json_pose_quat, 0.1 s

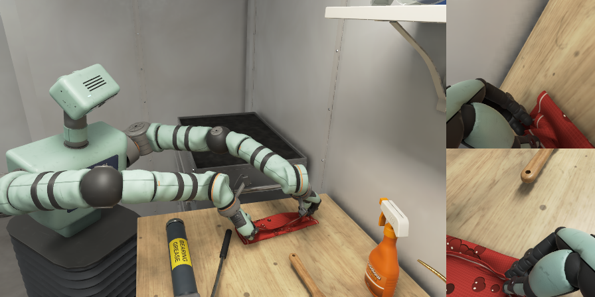R 588 184 30, 2 74 -67, 69 -50 -53, 0, tips 12 32 106, 18 42 106, 2 40 106. L 685 344 29, -29 19 -94, -54 -84 0, 12, tips 12 -27 104, 18 -52 105, 4 -50 105. Camera 927 -533 623, -49 78 -39, 85 53 0
{"right": {"position": [0.588, 0.184, 0.030], "rotation": [0.374, -0.850, -0.336, -0.160], "gripper": 0.000, "thumb": [0.012, 0.032, 0.106], "index": [0.018, 0.042, 0.106], "middle": [0.002, 0.040, 0.106]}, "left": {"position": [0.685, 0.344, 0.029], "rotation": [0.049, -0.945, 0.277, 0.168], "gripper": 0.012, "thumb": [0.012, -0.027, 0.104], "index": [0.018, -0.052, 0.105], "middle": [0.004, -0.050, 0.105]}}

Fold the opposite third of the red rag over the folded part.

{"right": {"position": [0.589, 0.183, 0.030], "thumb": [0.013, 0.045, 0.102], "index": [0.017, 0.034, 0.102], "middle": [0.004, 0.037, 0.105]}, "left": {"position": [0.686, 0.344, 0.029], "gripper": 0.017, "thumb": [0.013, -0.025, 0.104], "index": [0.018, -0.054, 0.105], "middle": [0.004, -0.055, 0.105]}}
